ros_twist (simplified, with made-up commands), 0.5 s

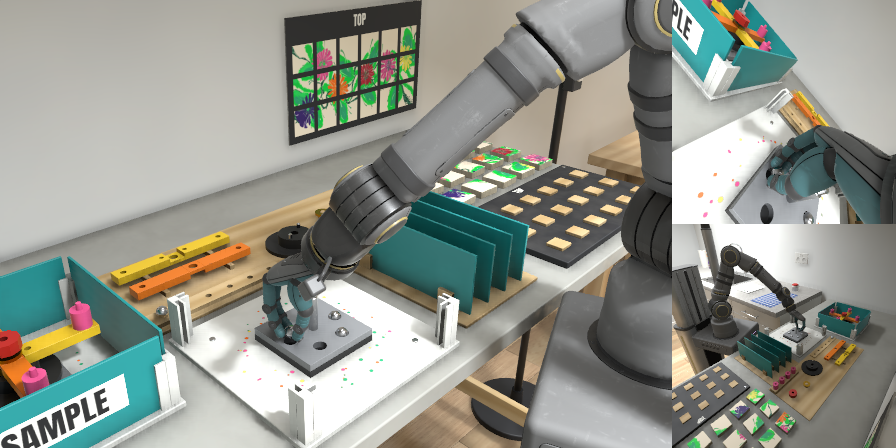R 455 169 36, 0 0 -100, 96 -27 0, 9, tips 13 29 105, 21 49 105, 5 52 105. Base. Camera 133 714 478, 39 -81 -43, -90 -43 0

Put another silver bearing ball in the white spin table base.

twist: {linear: {x: 0.000, y: 0.000, z: -0.004}, angular: {x: 0.00, y: 0.00, z: 0.00}}
gripper: {position: 0.013}
thumb: {thumb_x: 0.000, thumb_y: -0.021, thumb_z: 0.005}
index: {index_x: 0.002, index_y: 0.012, index_z: 0.003}
middle: {middle_x: 0.000, middle_y: 0.013, middle_z: 0.004}
cmd_vel: {linear: {x: 0.000, y: 0.000}, angular: {z: 0.000}}
